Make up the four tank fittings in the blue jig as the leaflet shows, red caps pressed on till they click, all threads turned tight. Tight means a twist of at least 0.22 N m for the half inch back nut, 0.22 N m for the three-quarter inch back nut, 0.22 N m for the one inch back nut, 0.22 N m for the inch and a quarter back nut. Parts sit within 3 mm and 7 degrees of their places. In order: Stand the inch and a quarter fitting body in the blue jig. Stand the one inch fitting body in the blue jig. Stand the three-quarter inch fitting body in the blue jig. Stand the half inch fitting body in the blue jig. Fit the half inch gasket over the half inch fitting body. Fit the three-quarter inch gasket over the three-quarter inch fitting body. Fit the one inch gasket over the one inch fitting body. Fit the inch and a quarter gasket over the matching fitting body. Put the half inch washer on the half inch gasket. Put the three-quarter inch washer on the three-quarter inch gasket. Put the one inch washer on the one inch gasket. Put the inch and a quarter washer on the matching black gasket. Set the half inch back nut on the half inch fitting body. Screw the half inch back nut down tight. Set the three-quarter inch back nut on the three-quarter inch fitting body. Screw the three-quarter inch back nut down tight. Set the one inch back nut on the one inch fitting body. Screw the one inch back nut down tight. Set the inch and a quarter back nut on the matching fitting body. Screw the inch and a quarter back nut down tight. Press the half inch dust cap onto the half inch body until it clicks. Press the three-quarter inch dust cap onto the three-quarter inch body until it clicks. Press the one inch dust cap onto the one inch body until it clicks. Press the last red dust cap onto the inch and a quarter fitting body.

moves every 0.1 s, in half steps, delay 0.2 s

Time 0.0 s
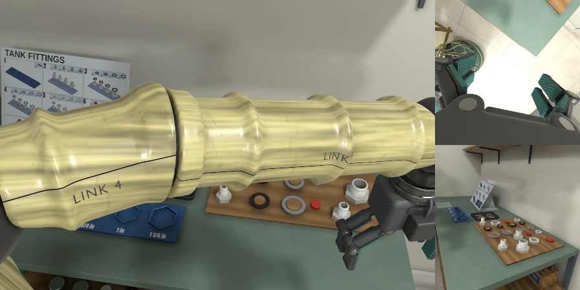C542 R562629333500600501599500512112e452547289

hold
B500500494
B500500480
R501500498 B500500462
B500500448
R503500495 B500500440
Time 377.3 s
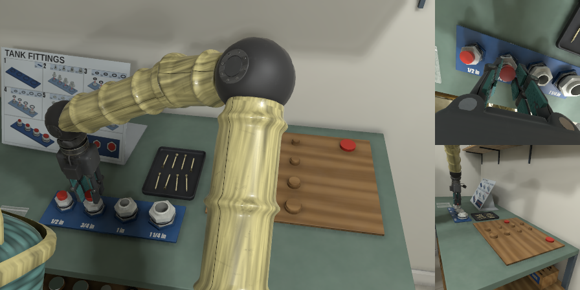C542 R418691420500600500599500483029e513578372

R499508503
R499510503
R499510503
R501510502
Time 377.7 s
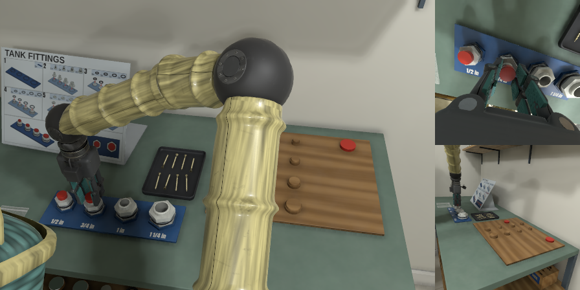C542 R418693420500600500599500483029e512578372

R500510500
R500514500e500510506
R500518500
R500518500
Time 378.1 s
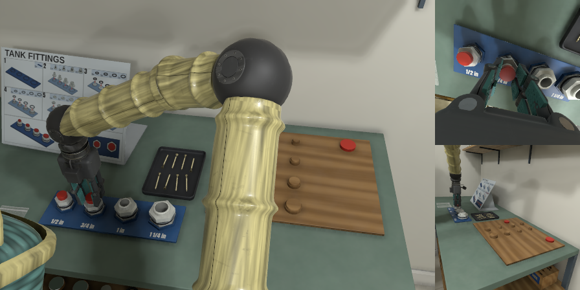C542 R418694420500600501599500483029e512578373

R502520499
R502522499
R502524499
R501520497
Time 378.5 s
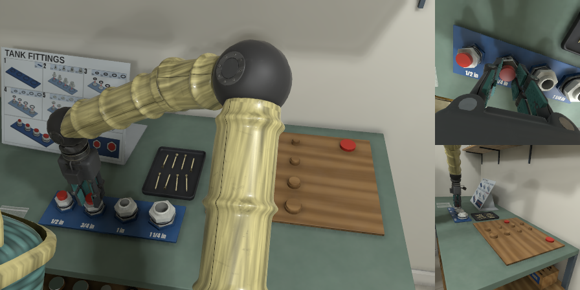C542 R418696420500600501599501483029e512579373

R501524497
R503526497
R503526497
hold
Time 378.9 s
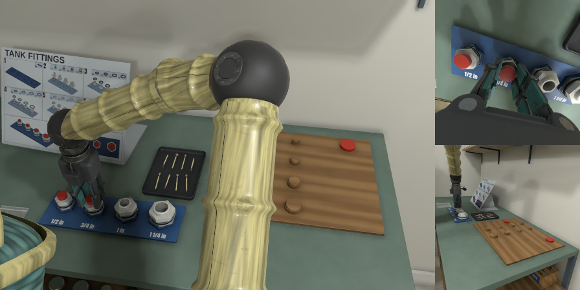C542 R418697420499600501599501483029e511580374

hold
R502512499497500499513
R500500500
R502488499e508500499
R505474502500500500510e515496495
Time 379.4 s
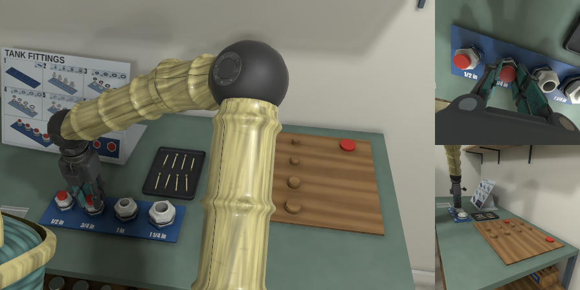C542 R418697421500600501599500483030e511580374

R523460511e528490488
R546458522e543490483
R570472537e559500486
R590488545e568512489
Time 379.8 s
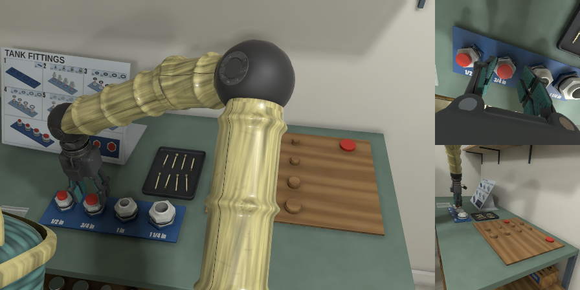C542 R420692421500600500599500483052e514579372

R597496549e571516490
R597498549e568518489
R597498549e564518490
R595498550e560520490
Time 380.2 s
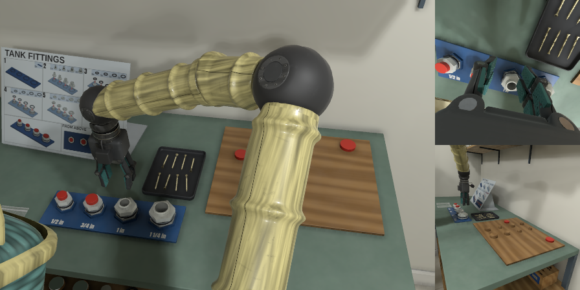C542 R438688430500600500599500483052e529580369

R597498549e557520489
R597500549e555522487
R595500550e551522489
R595504548e547524490
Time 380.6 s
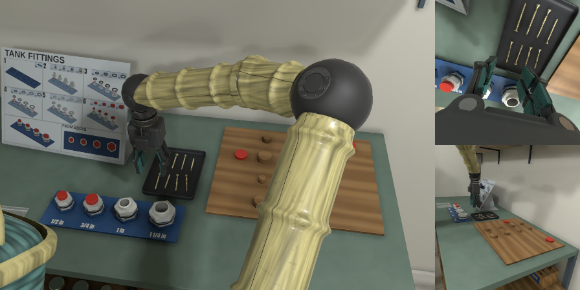C542 R459688441500600500599500483052e543585367

R595508548e544526493
R595512550e540528495
R595518550e537530498
R595522548e536532500
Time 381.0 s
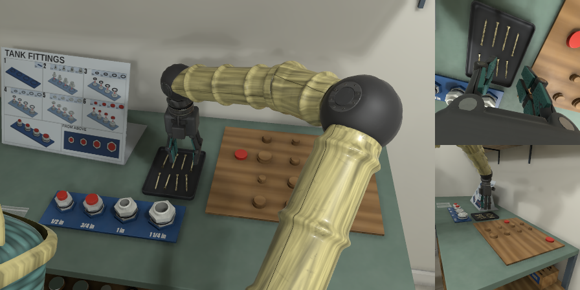C542 R481689451500600500599500483052e554591365

R592528546e532534502
R590530545e528536503
R580532542e523534505
R567528536e518528504
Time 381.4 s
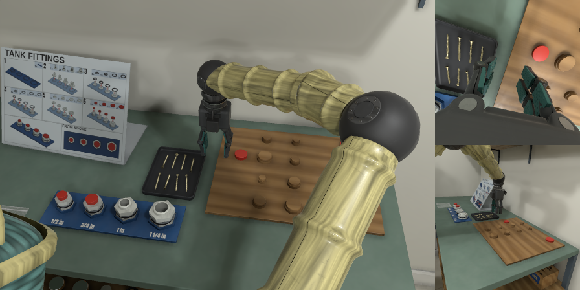C542 R502693462500600500599500483052e561598365

R546522524
R528512514
R512506504
hold
